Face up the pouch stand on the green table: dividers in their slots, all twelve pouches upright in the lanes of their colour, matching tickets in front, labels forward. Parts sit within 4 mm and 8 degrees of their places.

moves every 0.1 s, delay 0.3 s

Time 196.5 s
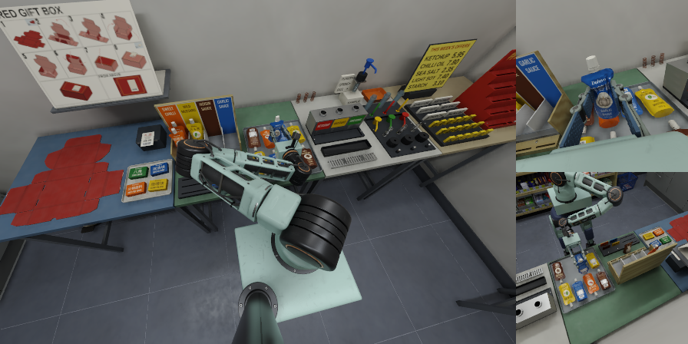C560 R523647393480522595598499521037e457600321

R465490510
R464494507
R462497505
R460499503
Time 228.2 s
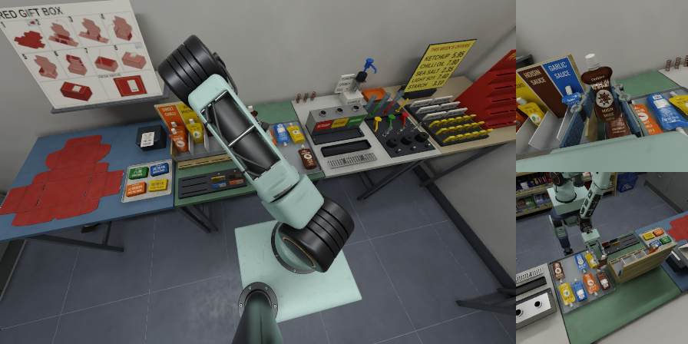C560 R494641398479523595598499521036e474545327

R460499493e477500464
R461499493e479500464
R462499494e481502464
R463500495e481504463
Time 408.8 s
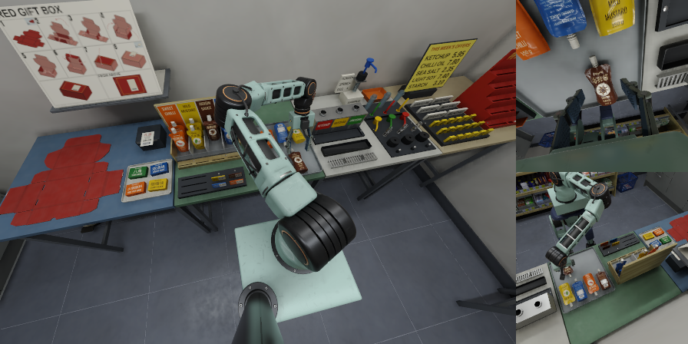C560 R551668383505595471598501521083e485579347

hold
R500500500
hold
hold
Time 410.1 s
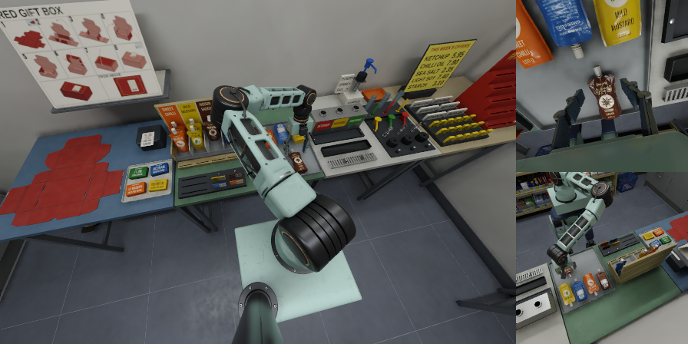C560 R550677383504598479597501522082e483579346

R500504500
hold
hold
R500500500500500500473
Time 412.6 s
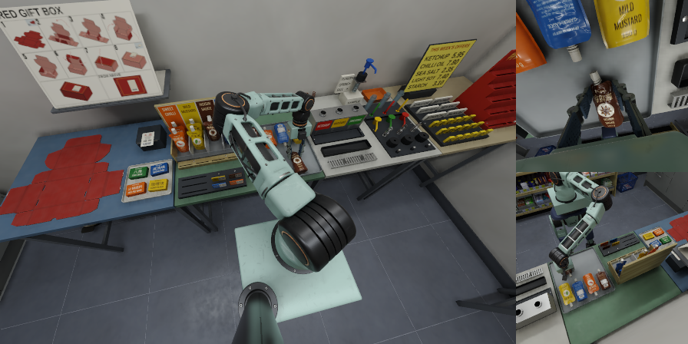C560 R550682383504598479597501522046e483583346

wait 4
R500500500500500500497
hold
hold
R500500500500500500497
hold
hold
R500500500500500500497
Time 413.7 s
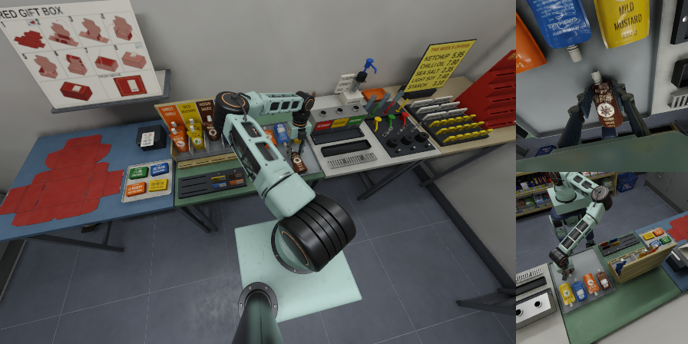C560 R550682383504598479597501522042e483583346

hold
hold
hold
hold
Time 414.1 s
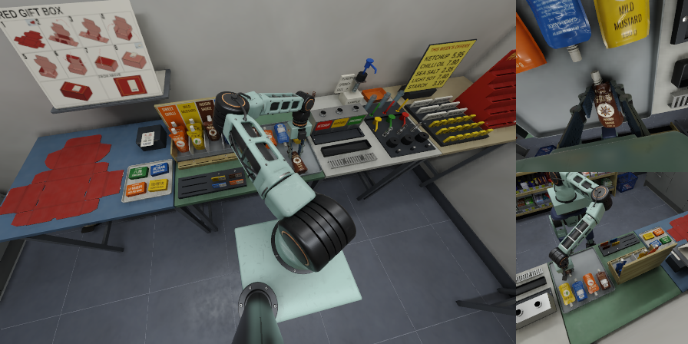C560 R550682383504598479597501522038e483583346

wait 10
R500500500500500500505
hold
hold
hold
R500500500500500500506
hold
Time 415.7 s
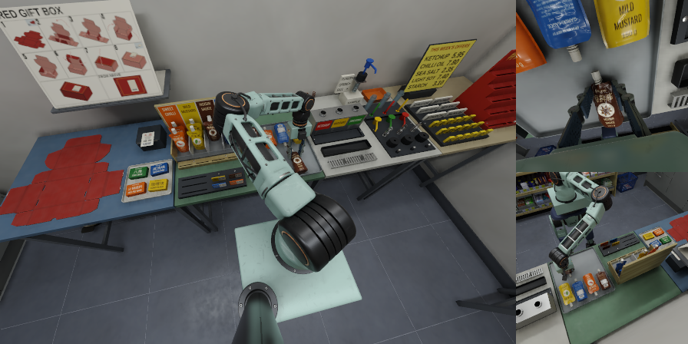C560 R550682383504598479597501522044e483583346

R500500500500500500506
hold
R500500500500500500506
hold
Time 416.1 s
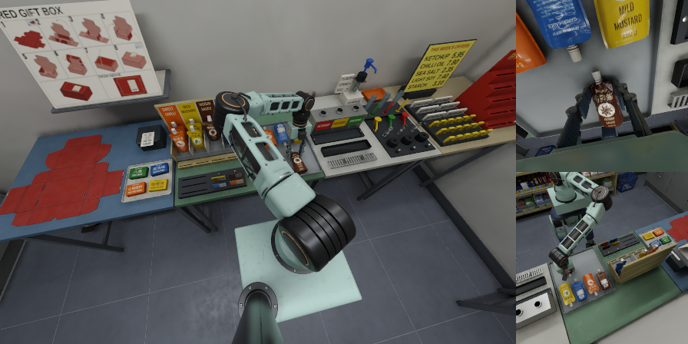C560 R550682383504598479597501522050e483583346

R500500500500500500506
hold
R500500500500500500505
hold
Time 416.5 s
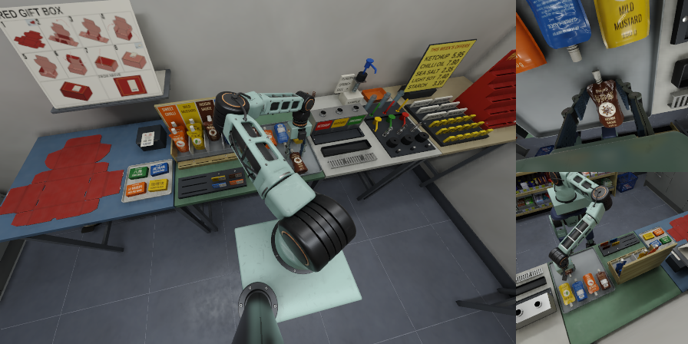C560 R550682383504598479597501522062e483583346

hold
hold
hold
hold
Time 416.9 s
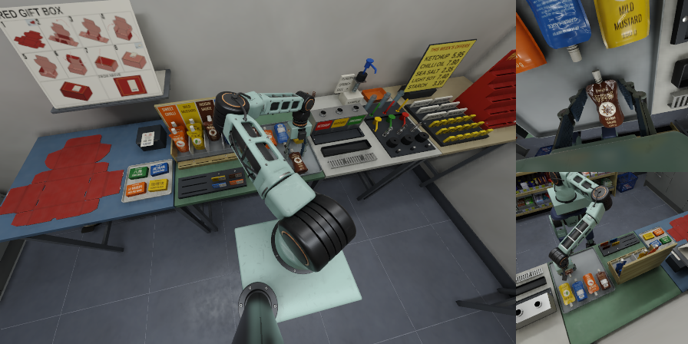C560 R550682383504598479597501522072e483583346

R501500498
R501500497
R501499497
R501499497
hold
R500500499
R500500500500500499484
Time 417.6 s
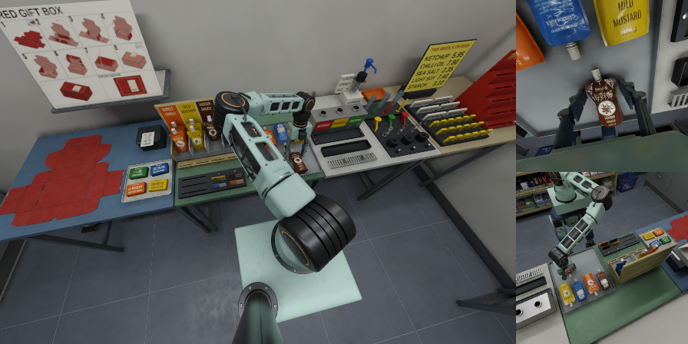C560 R551682382504598479597501522072e483583346

R500500500
R500500499500500500500
hold
R500500500500500500497
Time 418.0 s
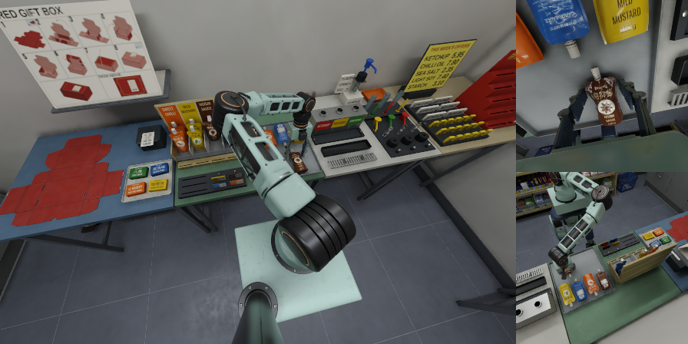C560 R551682382504598479597501522070e482583346

hold
R500500500500500500497
hold
R500500500500500500496
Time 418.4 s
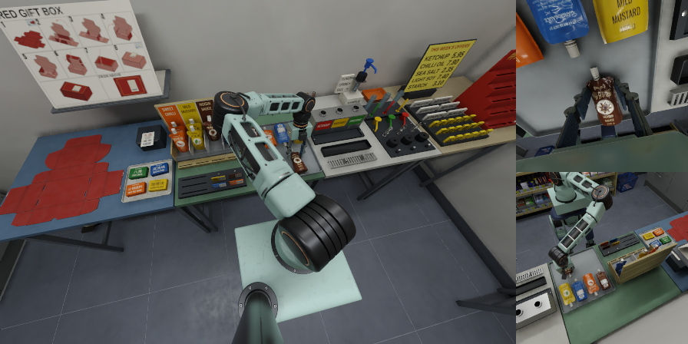C560 R551682381504598479597500522053e482583346

hold
R500499500
hold
hold
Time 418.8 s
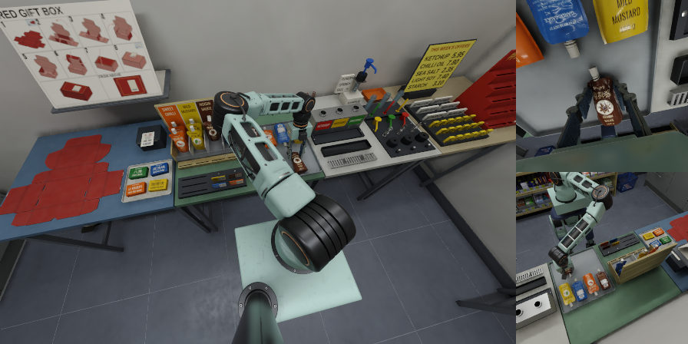C560 R551682382504598479597500522047e482583346

R500500500500500500494
hold
hold
hold
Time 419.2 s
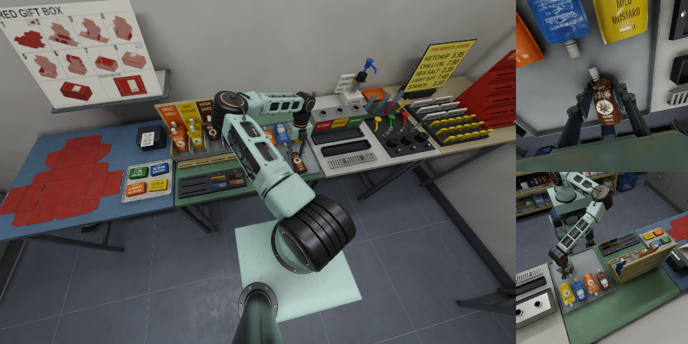C560 R551682382504598479597500522047e482583346

R500500500500500500496
R500499500
hold
hold
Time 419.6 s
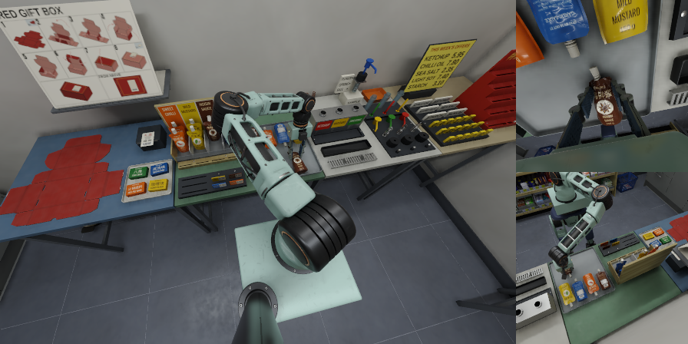C560 R551682382504598479597500522041e482583346

R500500500500500500490
hold
hold
hold
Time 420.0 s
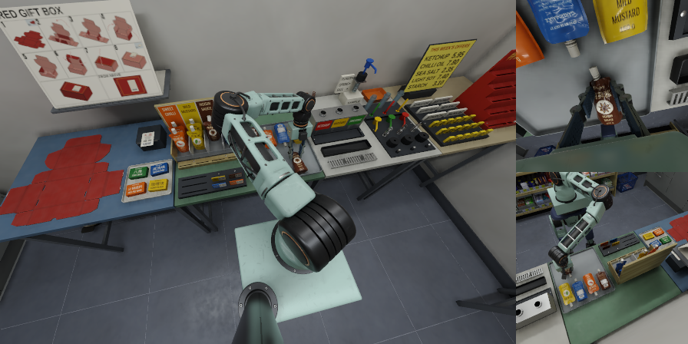C560 R551681381504598479597501522038e482582346

hold
hold
hold
hold
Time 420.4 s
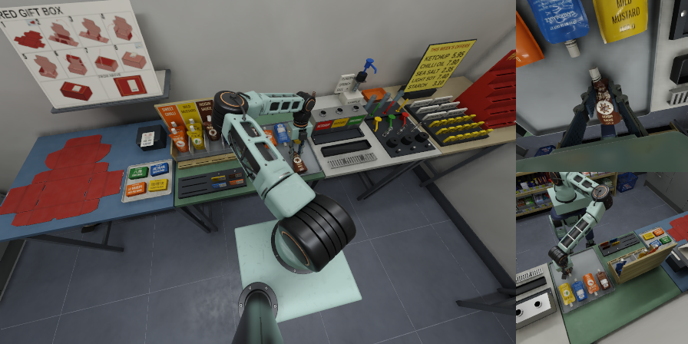C560 R551681381504598479597501522029e482582346

hold
hold
hold
hold
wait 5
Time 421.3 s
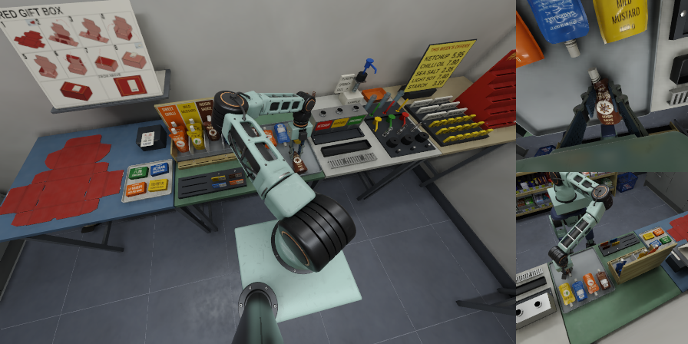C560 R551681381504598479597501522029e482582346

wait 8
R500500500500500500504
hold
R500500501500500500508
R499501501
R499501500500500500507
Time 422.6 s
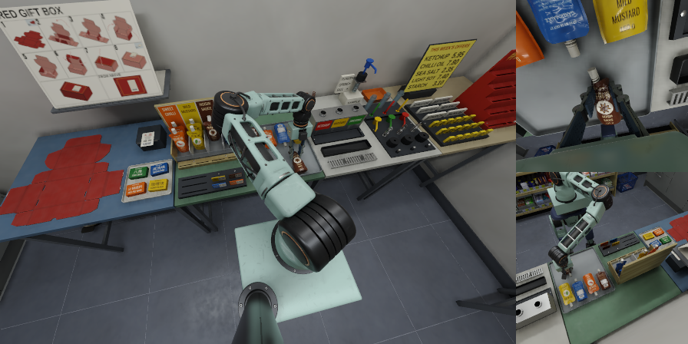C560 R551681381504598479597501522033e482582346

hold
R500501500500500500508
hold
hold
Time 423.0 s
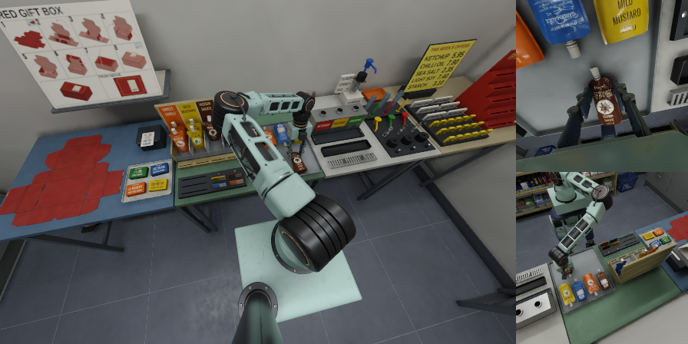C560 R551682382504598479597501523047e482583346

hold
R500500500500500500507
hold
hold
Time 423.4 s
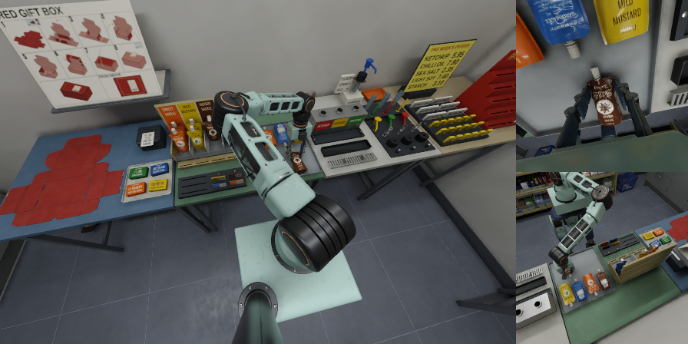C560 R551682382504598479597501523054e482583346

hold
R500500500500500500507
hold
hold
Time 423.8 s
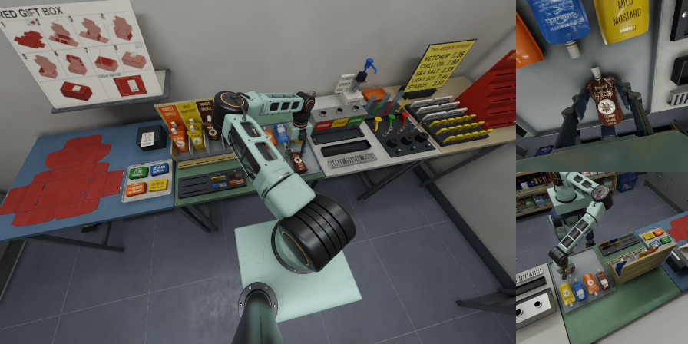C560 R551682382504598479597501523061e482583346

hold
R500500500500500500505
R500500501
R499500502
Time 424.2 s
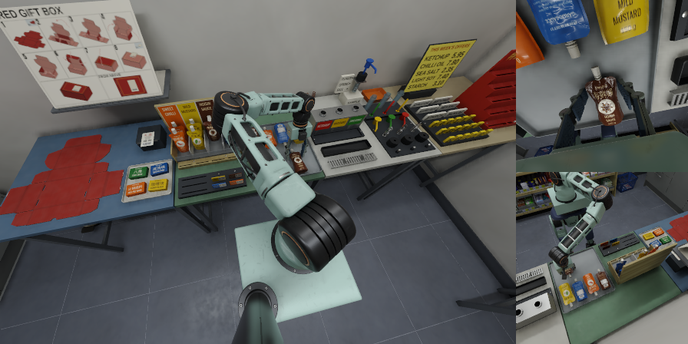C560 R551682382504598479597501523068e482583346

R499501503
R499501504
hold
R500500501
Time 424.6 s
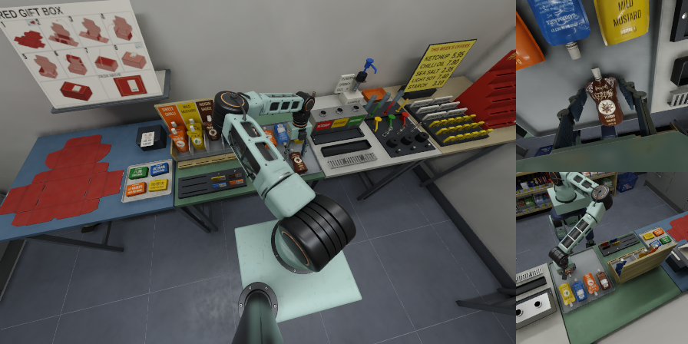C560 R551682382504598479597501523073e482583346

hold
hold
R501500499499500500500
R501500497
R501500496498500499500
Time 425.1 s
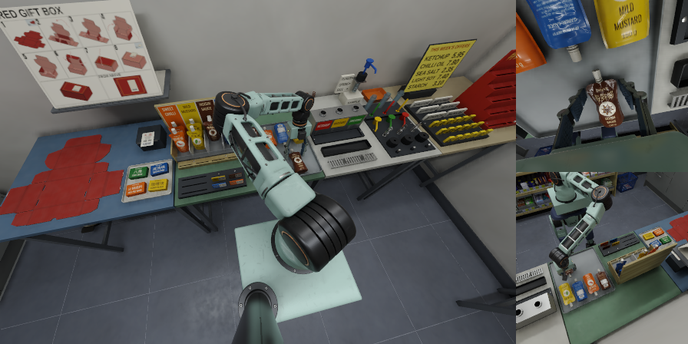C560 R550682383504598479597501523073e483583346

R501500496498500499482
hold
hold
hold
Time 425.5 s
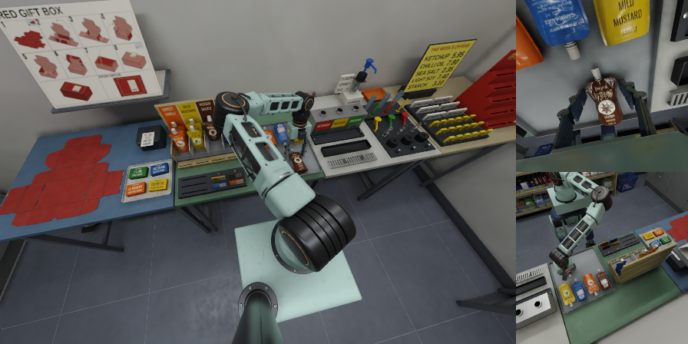C560 R551682382505597477597500523073e483583346

hold
hold
R500499500500500500494
hold
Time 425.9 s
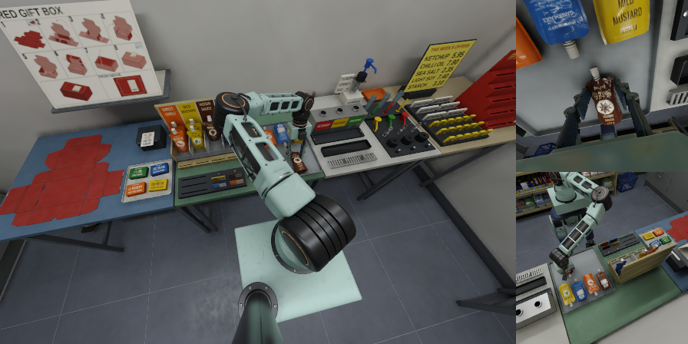C560 R551682382505597476597500523055e483584346

hold
hold
R500500500500500500492
hold
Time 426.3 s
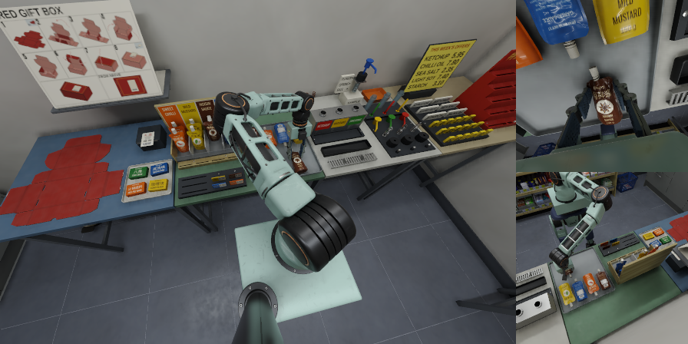C560 R551682382505597476597500523050e483584346

R500499500500500500490
hold
R500499500
hold
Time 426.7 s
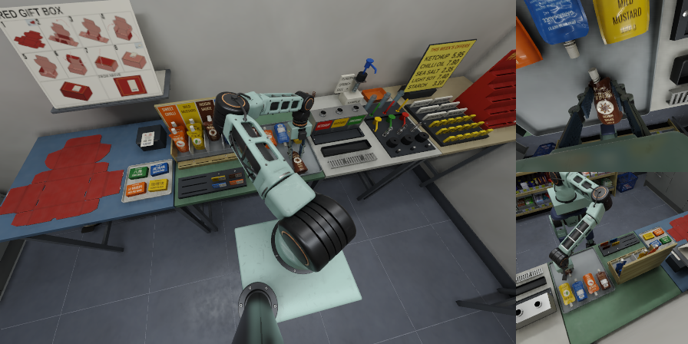C560 R551682382505597476597500523040e483584346

R500499500500500500497
hold
hold
hold
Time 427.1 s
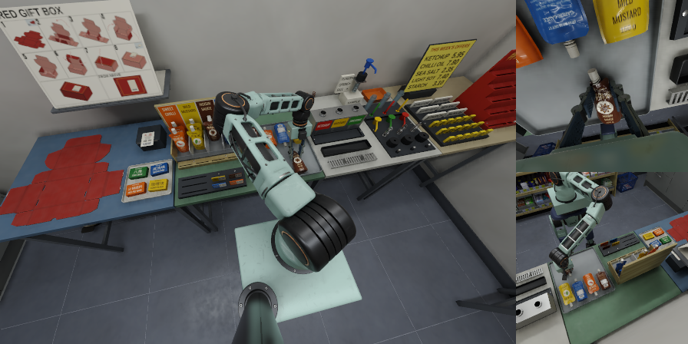C560 R551681382505597476597500523033e483583346

hold
R500497499504500501500
R500492498510500503500
R500486496517500504500
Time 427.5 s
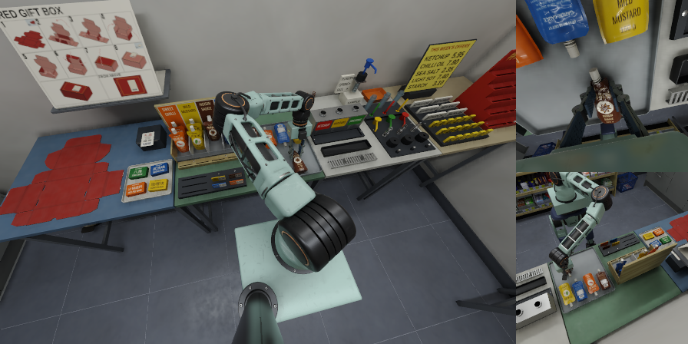C560 R551681382505597476597500523032e483583346

R500482497523500505500e491466489
R499480504525500506500e496467491
R497479515525500506500e502471494
R494480528526500506500e505478497
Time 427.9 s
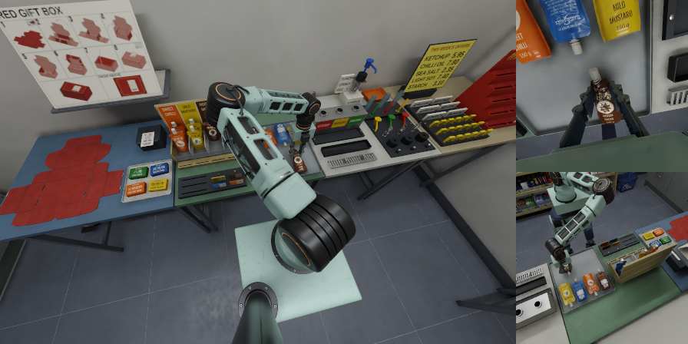C560 R551677380500600496597501523032e480575344

R492482535526500506500e506487500
R493484532526500506500e507494503
R496486521526500506500e510502507
R498488505527500507500e514510512
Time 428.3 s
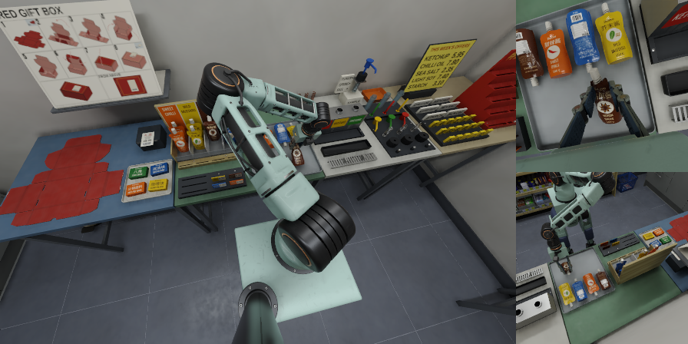C560 R549668389491593536597501523032e480563341

R502490491527500507500e522519518
R505494482527500506500e531529523
R506497479527500506500e537541525
R506499480523500505500e539541522
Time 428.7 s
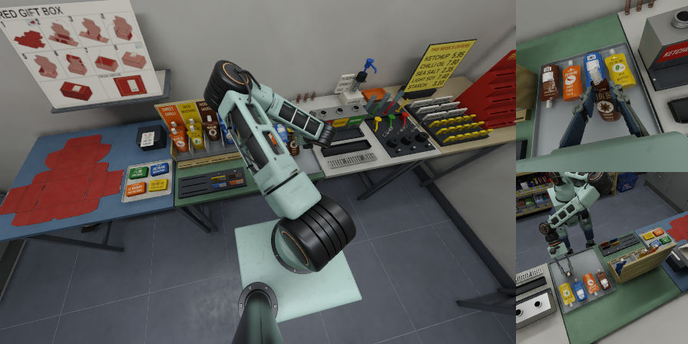C560 R548663395484571569597500523032e484563344

R505501483518500505500e541531518
R504503484515499504500e567508518
R503503487512499503500e595482514
R503499493510499503500e598477503
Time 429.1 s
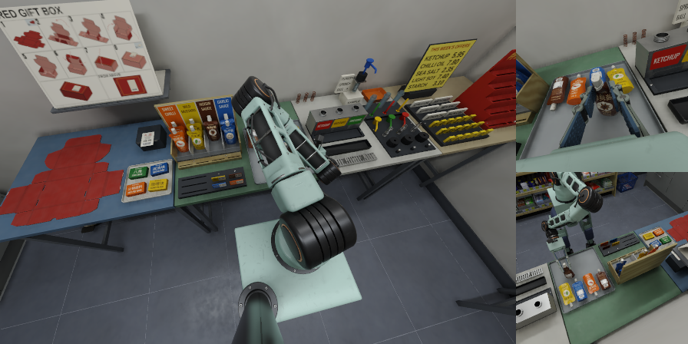C560 R550661386480541589598499522032e498578353

R501498497506499502500e563486497
hold
hold
hold
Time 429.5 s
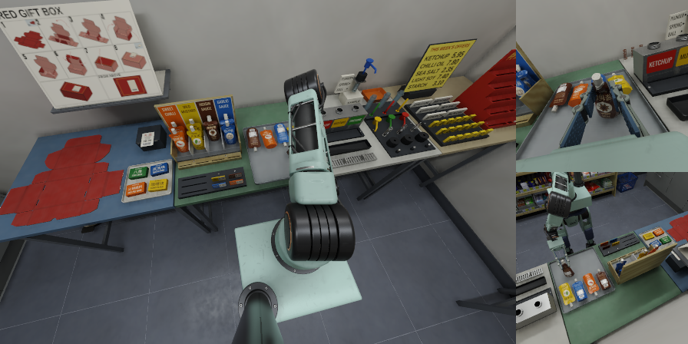C560 R551662382480523595598499521032e533575359

R500500500500499500500
R500500500500499500500
hold
hold
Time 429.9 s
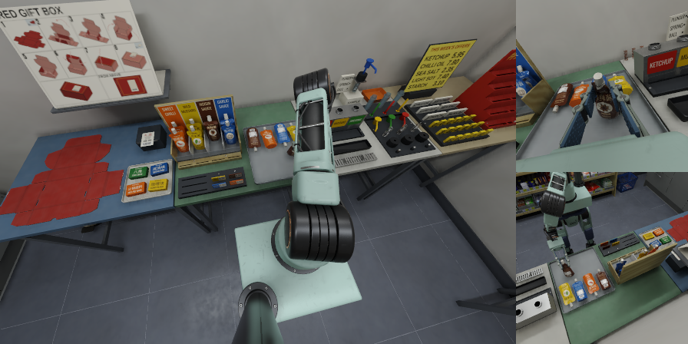C560 R551662382479523595598499522032e539574358

hold
R500500501499500500500
R499500502497500500500
R499500504495500499500
R499500505493500498500
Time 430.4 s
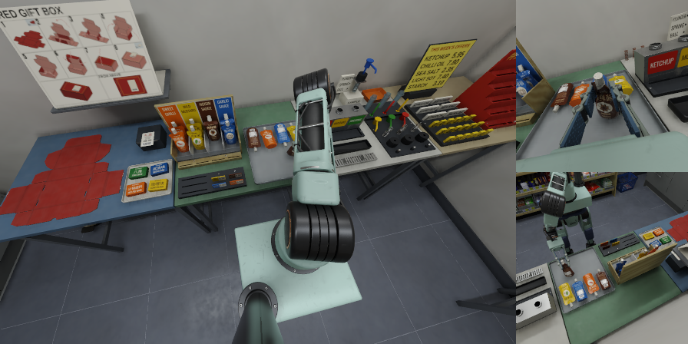C560 R551662382478523595597499523032e539574358

R498500506492500498500
R498500506492500499500
R499501504494500499500
R500500502496500499500
